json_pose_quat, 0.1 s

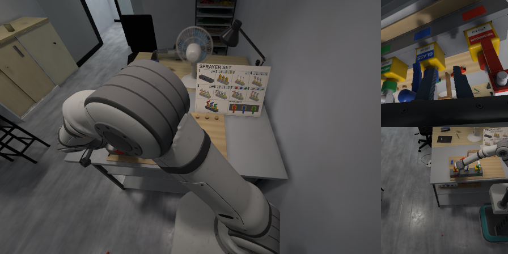R 323 485 950, 54 -15 -83, 30 95 2, 27. Base. Camera -1 158 1489, 62 7 -78, 11 -99 0
{"arm": {"position": [0.323, 0.485, 0.950], "rotation": [0.292, 0.149, 0.944, -0.034], "gripper": 0.027}, "base": [0.000, 0.000, 0.000]}

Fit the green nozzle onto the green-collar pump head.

{"arm": {"position": [0.386, 0.498, 0.941], "rotation": [0.122, 0.170, 0.977, -0.037]}}
